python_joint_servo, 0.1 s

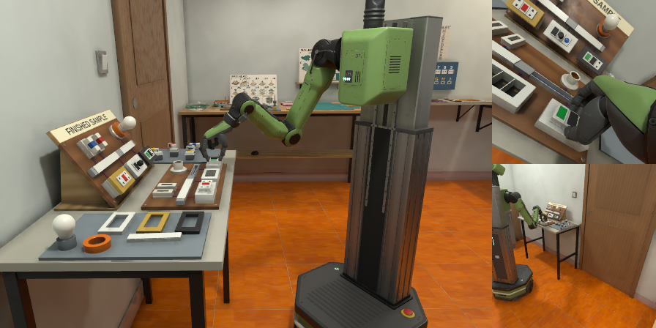R joints 8 23 119 -95 37, 485 -306 855, 2 -2 -100, 83 -55 3, 26, tips 14 27 124, 24 68 125, 6 68 124, -10 43 56. Torso joints 670. Base. Camera 1072 809 1200, -52 -80 -28, -84 55 -1
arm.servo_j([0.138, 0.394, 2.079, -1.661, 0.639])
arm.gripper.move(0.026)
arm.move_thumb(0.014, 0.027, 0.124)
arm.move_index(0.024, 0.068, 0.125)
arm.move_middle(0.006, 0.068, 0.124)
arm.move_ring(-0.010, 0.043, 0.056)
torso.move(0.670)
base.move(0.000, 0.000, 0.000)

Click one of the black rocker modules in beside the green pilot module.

arm.servo_j([0.134, 0.391, 2.062, -1.650, 0.636])
arm.gripper.move(0.011)
arm.move_thumb(0.019, 0.062, 0.109)
arm.move_index(0.022, 0.049, 0.119)
arm.move_middle(0.005, 0.051, 0.118)
torso.move(0.669)
base.move(0.000, 0.000, 0.001)
